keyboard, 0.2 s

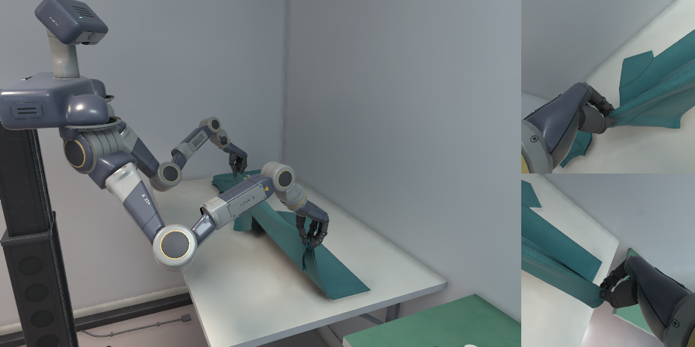R 144 512 924, -1 100 0, 93 1 38, 1, tips 16 35 125, 22 50 125, 7 52 126, -12 47 122, -27 48 110. L -89 511 1491, 0 100 0, -93 0 -37, 1, tips 16 -35 125, 22 -52 126, 5 -52 126, -13 -47 122, -27 -49 110. Base. Camera 1524, 0 32 95, 100 -1 0

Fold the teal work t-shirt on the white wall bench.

R> d17 r14 w8 x1 L> d16 r13 w7 x1
